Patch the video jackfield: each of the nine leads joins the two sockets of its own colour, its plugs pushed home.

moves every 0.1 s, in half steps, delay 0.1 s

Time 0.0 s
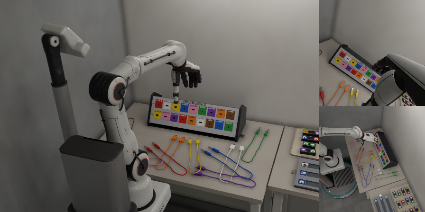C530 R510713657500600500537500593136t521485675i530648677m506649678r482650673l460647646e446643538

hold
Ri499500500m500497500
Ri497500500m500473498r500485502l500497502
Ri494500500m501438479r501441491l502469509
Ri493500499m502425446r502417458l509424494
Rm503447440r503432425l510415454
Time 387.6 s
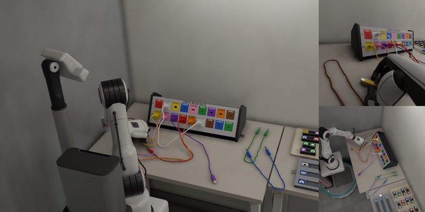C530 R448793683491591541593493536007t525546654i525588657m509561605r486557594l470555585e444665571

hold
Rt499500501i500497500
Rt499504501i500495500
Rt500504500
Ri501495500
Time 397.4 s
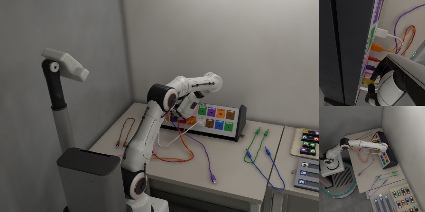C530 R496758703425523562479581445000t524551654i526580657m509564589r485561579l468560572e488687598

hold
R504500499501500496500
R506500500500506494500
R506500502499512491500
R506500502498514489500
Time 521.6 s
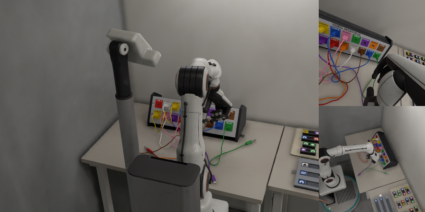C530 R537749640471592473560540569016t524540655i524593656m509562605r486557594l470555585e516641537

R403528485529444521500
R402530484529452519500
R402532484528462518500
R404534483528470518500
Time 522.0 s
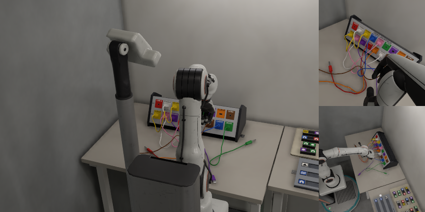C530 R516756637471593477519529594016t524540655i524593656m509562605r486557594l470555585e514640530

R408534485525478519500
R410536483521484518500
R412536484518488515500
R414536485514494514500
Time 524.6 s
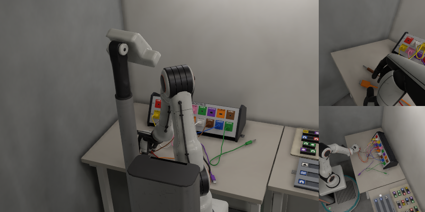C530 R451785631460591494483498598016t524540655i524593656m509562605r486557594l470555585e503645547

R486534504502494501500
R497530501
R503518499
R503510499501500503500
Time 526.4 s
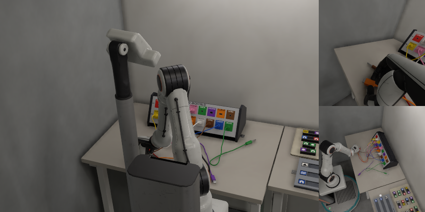C530 R449793632459591494479497598007t525545654i525585657m509562605r486557594l470555585e501648555

Rt500510496i502491495m500500495
Rt500509497m500500495r500500496l501501496
Rt500510497i501491496m500500496r500500496l501501496
Rm500500496r500501496
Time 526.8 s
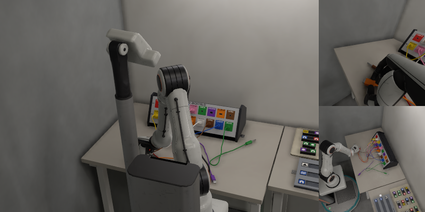C530 R449793632459591494479497598005t525546653i526583656m509562599r486557589l470556580e501648555

Rm500500496r500501496l500501497
Rt501511496i502489495m500500496r500501496l500501497
R501496498t501514495i503486494m500500496r500501496l500501497
R503488499t501515494i503485493m500500496r499501497l500501497
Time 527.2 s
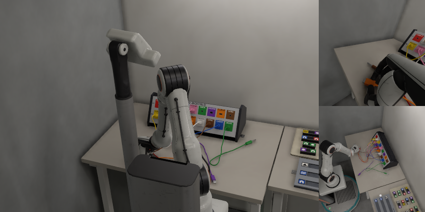C530 R449793632459591494479497598005t525546653i526583656m509562594r486558584l470558576e501648555

R506472500t501514495i502486494m500501496r499501497
R514456503t501510497i501490496r499502498l500501498
R529444508497502503500t501507498i501493497m500502498r500502498l500501498
R543438515t501508497i501492496r500502499
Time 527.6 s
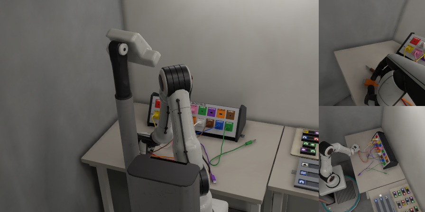C530 R451786632459591494479497598005t524546654i525583657m509563589r486559580l469559573e502646550

R558440521495502502500t502510496i502490495r500502499
R567448521493504502500t502512495i502488493
R572452523492504499500t502514495i503487493
R574456524491502497500t502515494i503485492
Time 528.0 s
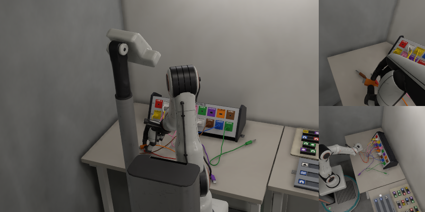C530 R463774637457590491482501598006t525546654i525583657m509564589r486561579l469559572e508642542

R577458527488504492500t502516494
R580462526485506488500
R579462528483508488500
R583462529482514485500
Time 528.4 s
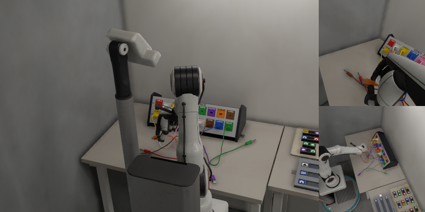C530 R480765642462591485486511598006t525547654i526583657m509564589r486561579l469559572e512642539

R585466530478520484500
R589468531474526483500
R592470532473534480500
R593474531472544477500
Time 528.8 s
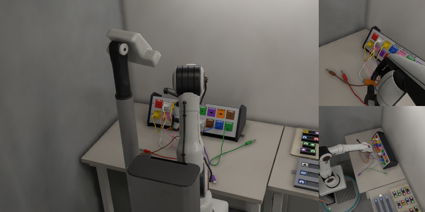C530 R500758649468591475505528596006t525547654i526583657m509564589r486561579l469559572e513642541

R591476530473554476500
R589480529475560474500
R582484527478564473500
R577488523482568473500
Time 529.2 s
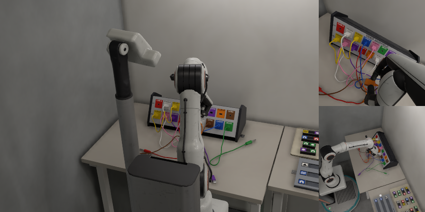C530 R522753656471591470555541572006t525547654i526583657m509564589r486561579l469559572e515646551

R569492520486568474500
R564494518489570471500
R556498515494570470500
R550500513498568470500
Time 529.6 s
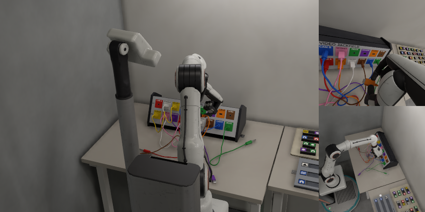C530 R537752661474594479591531529006t525547654i526583657m509564589r486561579l469559572e515650561

R548502513501568468500
R545504511503566467500
R538508511505562468500
R531510513506552472500
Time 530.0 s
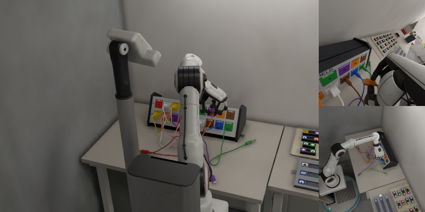C530 R547752664487599491598512486006t525547654i526583657m509564589r486561579l469559572e515655569

R524512515504540478500
R515512512503524486500
R508508507501510492500
R504502501
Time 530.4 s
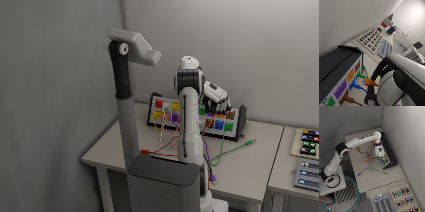C530 R552755668499600496592499461006t525547654i526583657m509564589r486561579l469559572e514663578

R501500498500500500500
hold
Rt503514494i503487493
Rt503509497i502491496m500500499r499501499
Rt502507498i501493497
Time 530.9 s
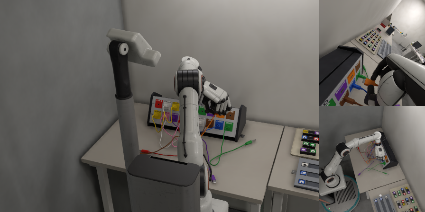C530 R552755668500600496592498461006t525547654i526583657m509564588r486561579l469559572e514664579

hold
Rm500500501
hold
hold
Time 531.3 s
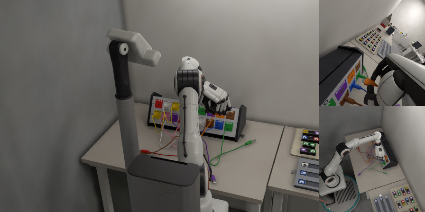C530 R552755668500600496592498461006t526546655i526583657m509564588r485562579l469560571e514664579

R507508511498504499500
R512516525498508499500
R514522532498508499500t501508497i501492496r500500501
R512518525498506499500t501510496i502491495
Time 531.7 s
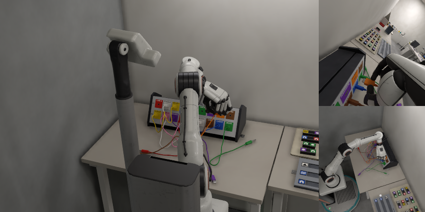C530 R554758672500600495591498458006t526546655i526583657m509564589r485562579l469560571e515668583

R508510513498504499500t501512495i502489494
Rt501513494i502488493l500500501
Rt501512495i502489494r500500499
Rt501508498i501493497l501500500
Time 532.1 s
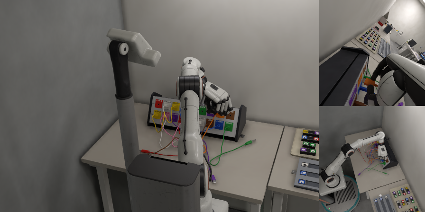C530 R555760675500600493589496455006t526546654i525583656m509564589r485561580l468559572e516674588

Rt501507498
Rl501500500
R501498498
hold
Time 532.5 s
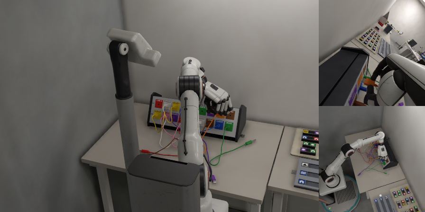C530 R555760675501600493590497456006t526546655i525583657m509564589r486561579l469559572e516674588

hold
R505500504499496504500
R507502509495492507500
R507504509495494507500
R506504508
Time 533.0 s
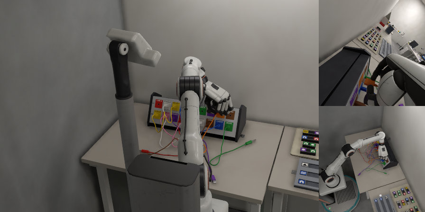C530 R556760676498600491591498458006t526546655i525583657m509564589r486561579l469559572e517675589

hold
Rt501508497
Rt501510496i502491495
Rt501512495i502489494
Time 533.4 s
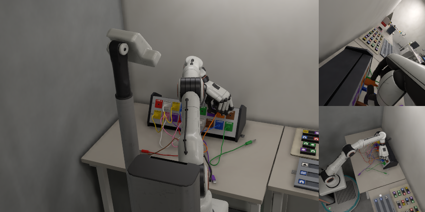C530 R556761677497600491591499459006t526546654i525583657m509564589r486561579l469559572e517677590

Rt502513495i503487494
R500500500t502517492i503483491m500500501r500500501
R502502501t503526487i505475485m500499501l501500501
R501504503t504529485i506473483
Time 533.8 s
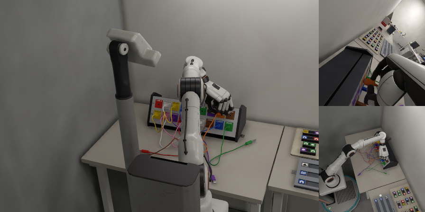C530 R556761677497600491591499459006t525547654i525583657m509564589r486561579l469559572e517677591

R503504503t504529485i506472483r500500499
R503504503500498500500m500500499
R503504503t505529485i506472482
hold
